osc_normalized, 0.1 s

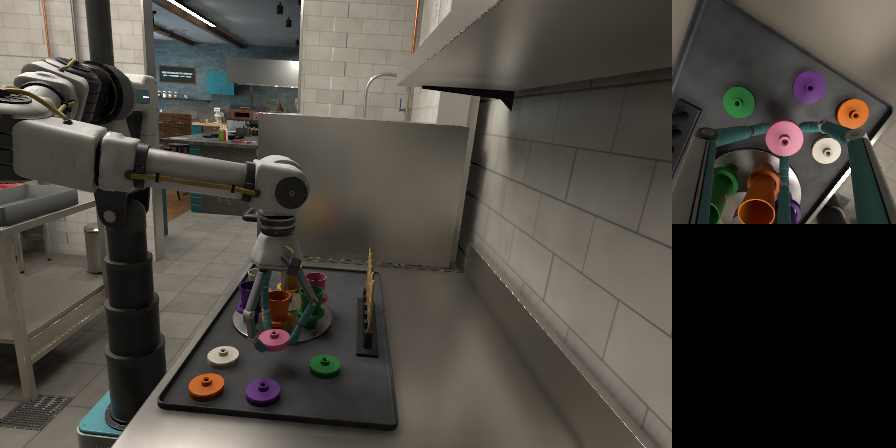R 503 -382 60, 0 0 -100, -100 -2 0, 51, tips 0 -31 198, 28 17 199, -28 17 199. Base. Camera 639 -1027 462, -6 96 -26, 100 8 6

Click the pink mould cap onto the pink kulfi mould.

[0.049, 0.076, 0.094, 0.000, 0.000, 0.000, 0.59, 0.000, 0.000, 0.000, 0.000, 0.000, 0.000, 0.000, 0.000, 0.000, 0.000, 0.000, 0.000]
